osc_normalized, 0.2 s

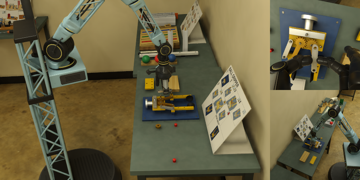R 593 -222 101, 0 -1 -100, 25 97 -1, 9, tips 0 -18 157, 30 95 176, 0 14 159, -30 106 171. Camera -23 -1739 1113, 24 82 -52, 95 -32 -7

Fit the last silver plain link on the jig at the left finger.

[0.065, 0.109, -0.074, -0.003, 0.003, 0.271, 1.00, 0.000, 0.000, 0.000, 0.000, 0.000, 0.000, 0.000, 0.000, 0.000, 0.000, 0.000, 0.000]
